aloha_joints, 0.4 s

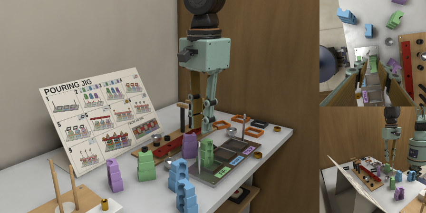R joints -10 36 114 -1 30 -64, 716 122 166, 1 0 -100, 96 -26 1, 32. Torso joints 157. Camera 323 697 456, 66 -68 -32, -72 -69 -3
[-0.179, 0.626, 1.981, -0.009, 0.529, -1.116, 0.18, 0.157]

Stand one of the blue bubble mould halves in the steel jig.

[-0.233, 0.628, 1.954, -0.001, 0.559, -0.471, 0.29, 0.156]
